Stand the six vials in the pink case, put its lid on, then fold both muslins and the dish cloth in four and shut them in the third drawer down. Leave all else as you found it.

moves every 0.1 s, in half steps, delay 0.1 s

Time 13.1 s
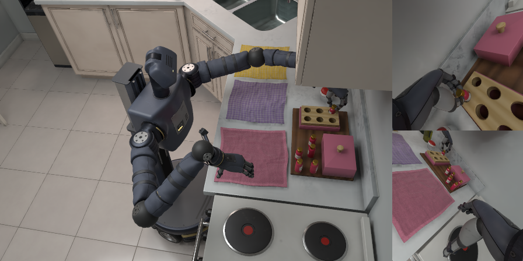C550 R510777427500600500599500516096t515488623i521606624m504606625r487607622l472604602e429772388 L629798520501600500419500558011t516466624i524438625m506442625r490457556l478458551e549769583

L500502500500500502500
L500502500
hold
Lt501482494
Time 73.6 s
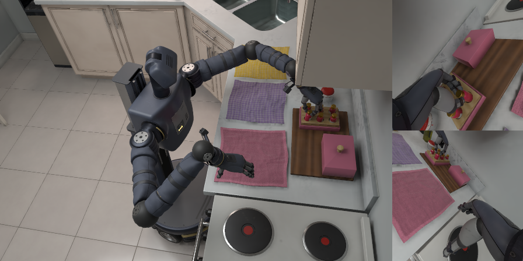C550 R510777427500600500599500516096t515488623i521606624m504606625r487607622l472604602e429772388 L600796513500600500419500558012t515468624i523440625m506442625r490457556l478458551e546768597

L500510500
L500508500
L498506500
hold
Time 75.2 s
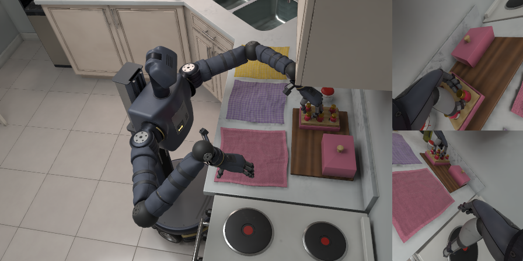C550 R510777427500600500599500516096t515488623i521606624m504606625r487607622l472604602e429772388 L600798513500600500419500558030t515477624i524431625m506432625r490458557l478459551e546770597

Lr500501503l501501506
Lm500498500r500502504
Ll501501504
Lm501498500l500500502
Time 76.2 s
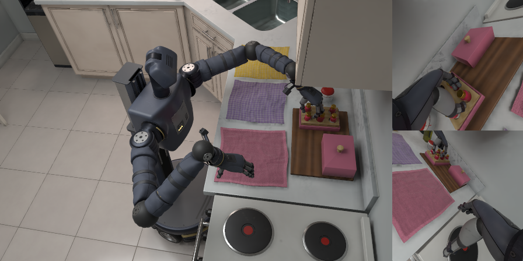C550 R510777427500600500599500516096t515488623i521606624m504606625r487607622l472604602e429772388 L600797513500600500419500558038t515480624i524428625m507426626r490460566l479461560e546769597

L501452494
L506460483498502498500m500501499
L511476468497502496500
L516490455497502496500
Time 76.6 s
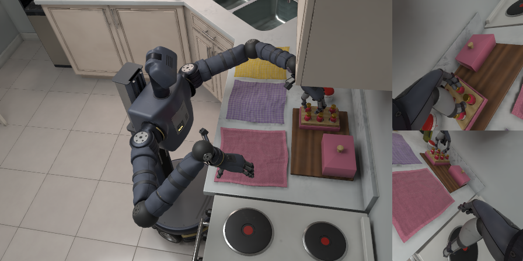C550 R510776427500600500599500516096t515488623i521606624m504606625r487607622l472604602e429772388 L601788511501600500419501559038t515480624i524427625m506426626r490460566l479461560e546765594

L516498447497502496500
L518502445497502496500
L518502445495502495500
L518500445495504495500
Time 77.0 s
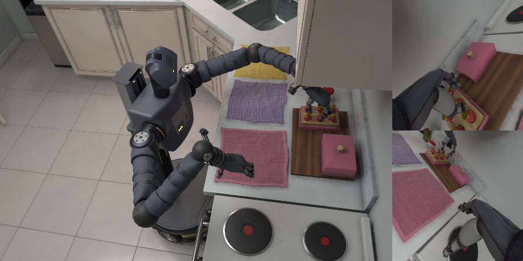C550 R510777427500600500599500516096t515488623i521606624m504606625r487607622l472604602e429772388 L605787500503600498420504560037t515480624i524427625m507427625r490460566l479461560e548764584

L518500447495504495500
L518502447497502494500
L518502445497502494500
L518500445495502497500
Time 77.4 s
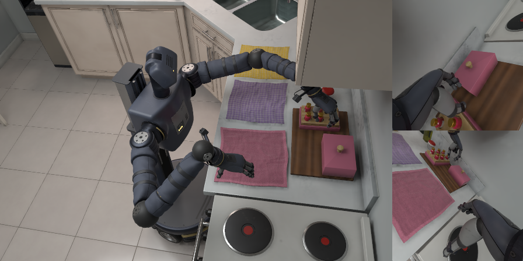C550 R510776427500600500599500516096t515488623i521606624m504606625r487607622l472604602e429772388 L609788488506600495422508562037t515480624i524427625m507427625r490460566l479461560e549765573

L518500445495502495500
L518500445497502494500
L518500445497504494500
L518502445495504495500
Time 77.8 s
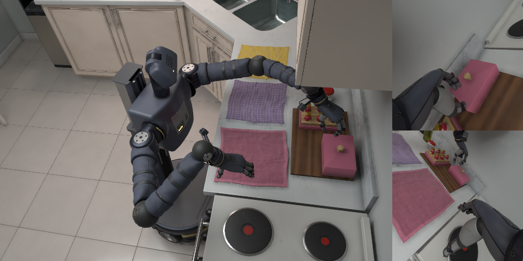C550 R510776427500600500599500516096t515488623i521606624m504606625r487607622l472604602e429772388 L613788476509599492423512563037t515480624i524427625m507427625r490460566l479461560e549765560

L518504447495502495500
L519508453
L518514459497502496500
L514524472
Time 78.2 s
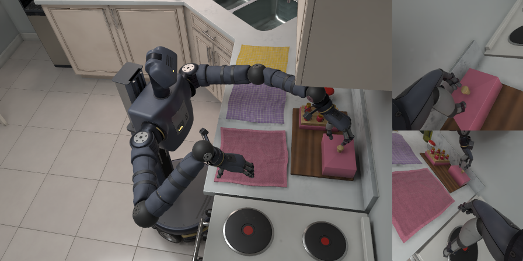C550 R510777427500600500599500516096t515488623i521606624m504606625r487607622l472604602e429772388 L617789465512599490425516564037t515480624i524427625m507427625r490460566l479461560e545765546

L510532488
L506530499
L502522500
L500510500
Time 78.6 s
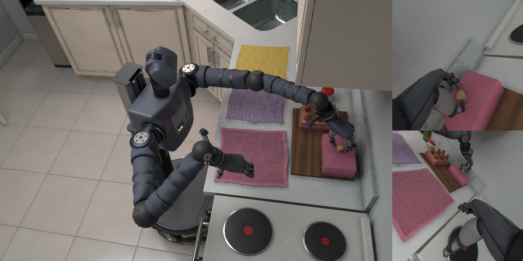C550 R510777427500600500599500516096t515488623i521606624m504606625r487607622l472604602e429772388 L620795461513599489426517565037t515480624i524427625m507427625r490460566l479461560e544768541

hold
hold
L500500500
Lt500498500i500502500m500503500
Lt500496500i500503500m500504500
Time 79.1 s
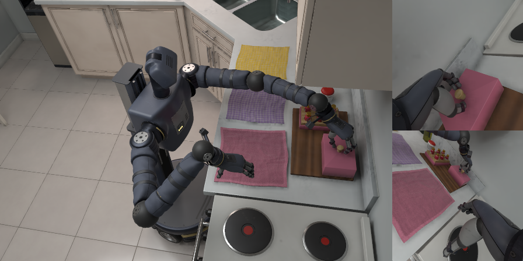C550 R510777427500600500599500516096t515488623i521606624m504606625r487607622l472604602e429772388 L620796461513598489426517565037t515480624i524428625m507427625r490460566l479461560e544769541

Lm500504500
Lt500496500i500503500m500504500
Li500503500m500504500
Lt500497500i500503500m500504500
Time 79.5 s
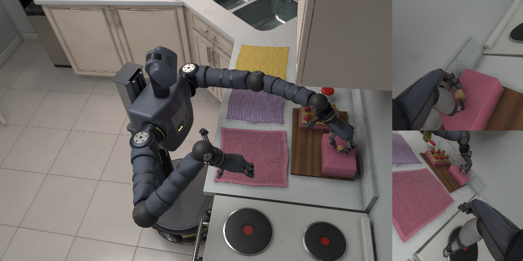C550 R510777427500600500599500516096t515488623i521606624m504606625r487607622l472604602e429772388 L620796461513598489426517565028t515475624i524431625m507433625r490460566l479461560e544769541

Lt500497500i500503500m500504500
Lt500497500i500503500m500504500
Lt500497500i500503500m500504500
Lt500496500i500503500m499500500
Lt500501500i500503500m500499500
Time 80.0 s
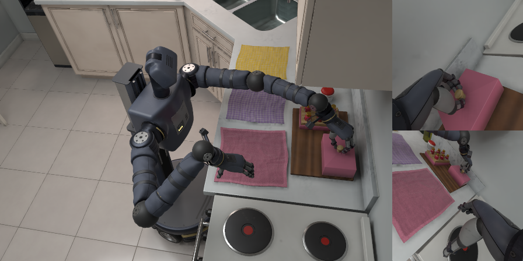C550 R510777427500600500599500516096t515488623i521606624m504606625r487607622l472604602e429772388 L620796461513598489426517565020t515472624i524436625m506437625r490460566l479461560e544769541

Li500504500
Lt501491498i499503499m500505498l500500499
Lt502481495i499506498m499509497r500500497l500500497
Lt501486496i499504498m499506498l501500497
Lt501486496i499506498m500507498r500500497
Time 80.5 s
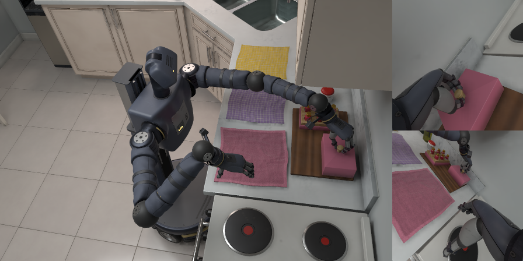C550 R510777427500600500599500516096t515488623i521606624m504606625r487607622l472604602e429772388 L620796460513599489426517565015t516468624i524437625m506439625r490460564l478461558e544769541

Lt500487496i499509497m500507497r500500497l501499498
Lt501487496i499510497m500507497l501500498
Lt501486496i498510497m500508497r500500497l500500498
Lt501485495i498510497m500508497r500500497l500500498
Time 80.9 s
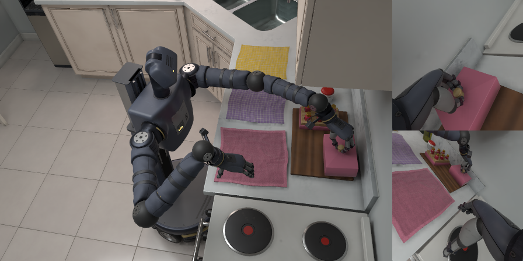C550 R510777427500600500599500516096t515488623i521606624m504606625r487607622l472604602e429772388 L620796461513599489426517565011t516466623i524439624m506441624r491460561l479460555e544769541

Lt501484495m500508497l500500498
Li498511496r499499498l500499498
Lt501483494m499509496l500499498
Li498512496r500499499
L498494502t501482494r500499499l500499499
L498486502t501482493
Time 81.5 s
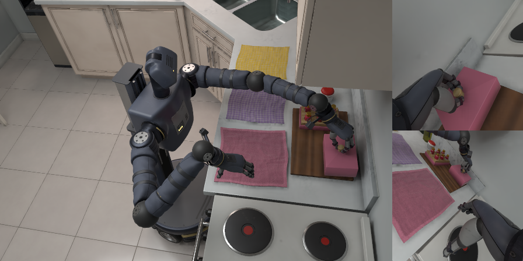C550 R510777427500600500599500516096t515488623i521606624m504606625r487607622l472604602e429772388 L620796461513599489426517565010t515465623i524439625m505442624r490459557l479459552e544769541

L496480503t501481493r500499499l500499499e499484506
L490476503m500509496r500499499
L485474508t501479492i497513495m500510495r500498499
L481476511
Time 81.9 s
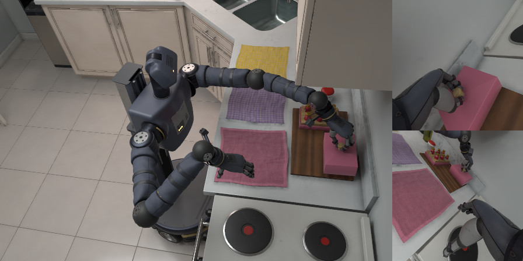C550 R510777427500600500599500516096t515488623i521606624m504606625r487607622l472604602e429772388 L619793461513599489426517565009t515465623i524439625m505442624r490458556l478458551e544766542

L479478511
L479480511i498514495
L479482509
L479480509
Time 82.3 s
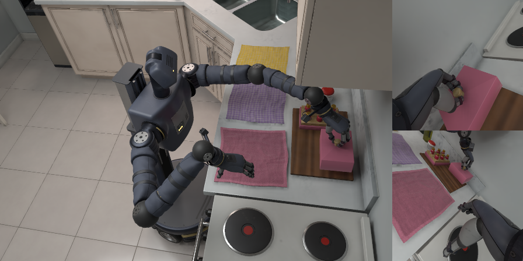C550 R510777427500600500599500516096t515488623i521606624m504606625r487607622l472604602e429772388 L615788463513598489426517565009t515464623i523439625m505443624r490457556l478458551e546764548

L481482511
L483484509
L489488506
L493492505
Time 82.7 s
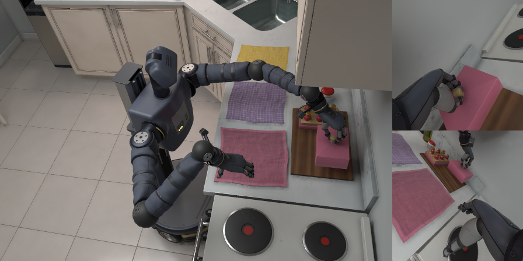C550 R510777427500600500599500516096t515488623i521606624m504606625r487607622l472604602e429772388 L611785465513598489426517564008t514464623i524439625m505443624r490457556l478458551e547763553

L494496503
hold
L500498500
hold
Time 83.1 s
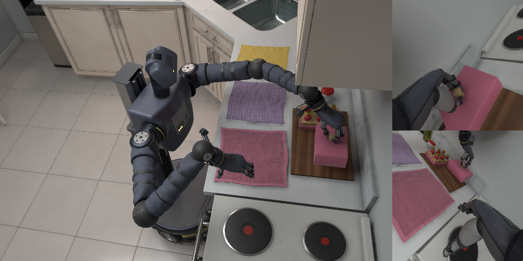C550 R510777427500600500599500516096t515488623i521606624m504606625r487607622l472604602e429772388 L610784466513598489426517565008t514464623i524439625m505443624r490457556l478458551e547763554

hold
L496496501500496500500
L492490501502490500500
L486484502504484501500
L480480503505482503500
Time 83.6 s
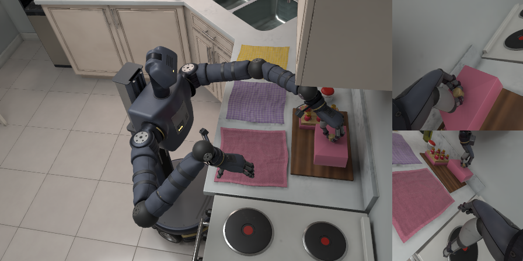C550 R510777427500600500599500516096t515488623i521606624m504606625r487607622l472604602e429772388 L609783466513599490423517562008t514464623i524439625m505443624r490457556l478458551e547762554

L480478503505480503500
L481478505507478503500
L480478503507478503500
L482480503507478503500e485472480
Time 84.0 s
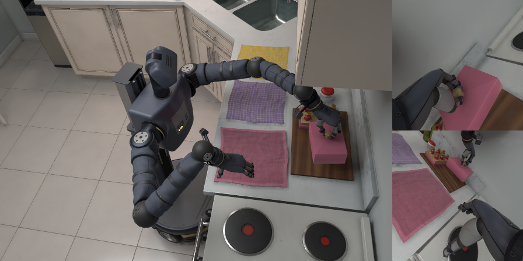C550 R510777427500600500599500516096t515488623i521606624m504606625r487607622l472604602e429772388 L605779467512599495415513550008t514464623i524439625m505443624r490457556l478458551e545757551

L485484506505478503500
L489486510502478502500
L496492515502478502500
L501496518502478500500
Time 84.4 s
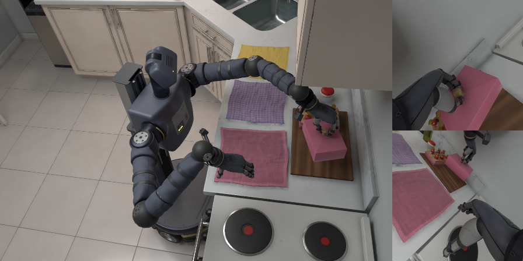C550 R510777427500600500599500516096t515488623i521606624m504606625r487607622l472604602e429772388 L602775468510599500407510536008t514464623i524439625m505443624r490457556l478458551e543753548

L501498520500478500500
L501496520500478500500
L501496520500476500500
L501496518500476500500
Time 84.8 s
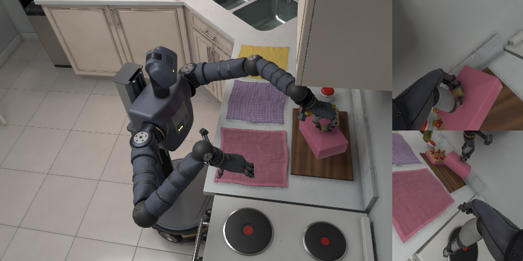C550 R510777427500600500599500516096t515488623i521606624m504606625r487607622l472604602e429772388 L602775472510599502402509520008t514464623i524439625m505443624r490457556l478458551e542751548

L501498518500478500500t501480492i497515494
L503498520502478500500
L503498520502478500500
L501498520500478500500
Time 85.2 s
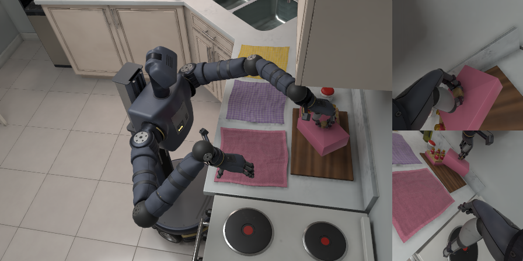C550 R510777427500600500599500516096t515488623i521606624m504606625r487607622l472604602e429772388 L603774476510599504400509502008t514465623i524440624m505443624r490457556l478458551e542750547

L501498520500478500500
L503496520500478500500
L501496520500478500500e495490491
L501498518500476500500e493490491
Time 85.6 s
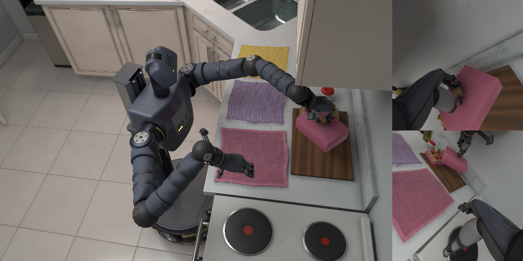C550 R510777427500600500599500516096t515488623i521606624m504606625r487607622l472604602e429772388 L603774480509599505401509486008t514465623i524440624m505443624r490457556l478458551e541750545

L501496518500476500500
L501498520500478500500
L503498524500478500500
L506498527500478500500
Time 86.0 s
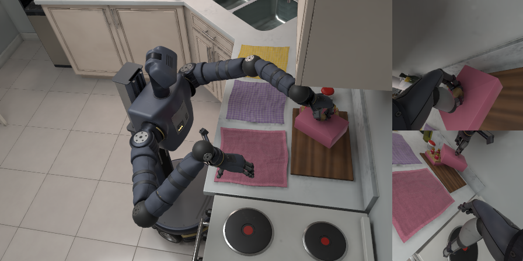C550 R510777427500600500599500516096t515488623i521606624m504606625r487607622l472604602e429772388 L603774485508599507405509469008t514465623i524440624m505443624r490457556l478458551e540748544

L509498533500478500500
L514500538500478500500
L516500542500478500500m501511494
L517500544500476502500
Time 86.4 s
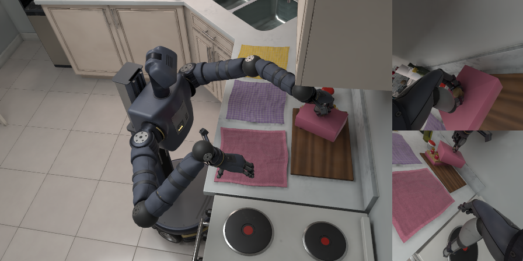C550 R510777427500600500599500516096t515488623i521606624m504606625r487607622l472604602e429772388 L605774491506600507412509454008t514465623i524440624m505443624r490457556l478458551e540749544

L515500544500476500500
L514500542502478500500m500510495
L514498542502478500500
L514498542500478500500
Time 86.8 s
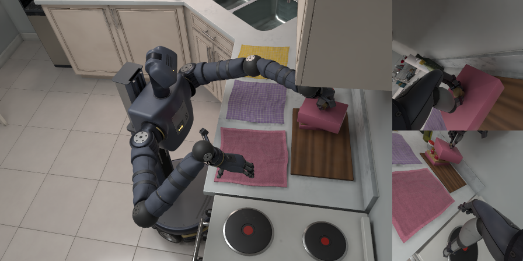C550 R510777427500600500599500516096t515488623i521606624m504606625r487607622l472604602e429772388 L609774501505600509421509439009t515465623i524440624m506442624r490457556l478458551e541749545

L514500542500478500500
L514502542500478500500
L514506538500478500500
L513510532500482500500
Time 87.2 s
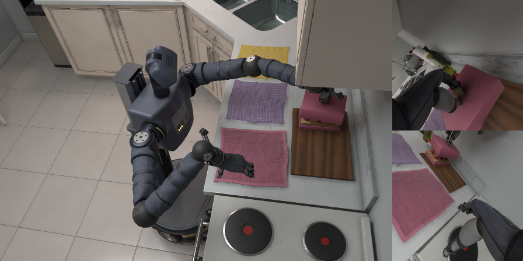C550 R510777427500600500599500516096t515488623i521606624m504606625r487607622l472604602e429772388 L612774510503600509433509427009t515465623i524440624m507442624r490457556l478458551e541750545

L507520519500490500500
L501528510e511508517
L501526504e508506513
L500518502
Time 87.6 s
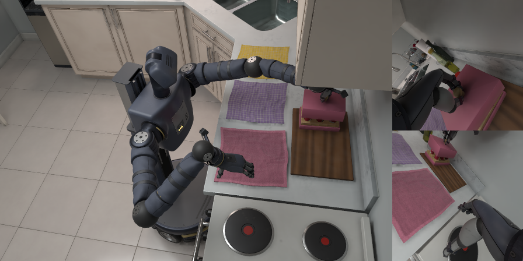C550 R510777427500600500599500516096t515488623i521606624m504606625r487607622l472604602e429772388 L614779515502600509439509421009t515465623i524440624m507442624r490457556l478458551e543752547

hold
hold
hold
hold
L500502500500498500500t502481493i496515494
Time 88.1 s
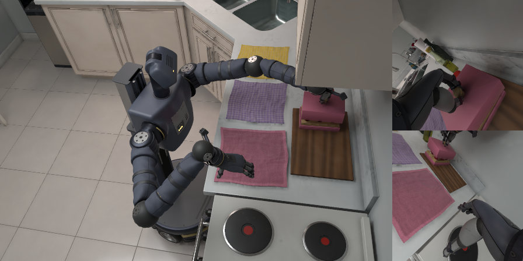C550 R510777427500600500599500516096t515488623i521606624m504606625r487607622l472604602e429772388 L614781515502600509439509421009t515465623i524440624m507442624r490457556l478458551e543753548

L500506500
L498510502500496502500
L498512502500496502500
L498514502500496502500
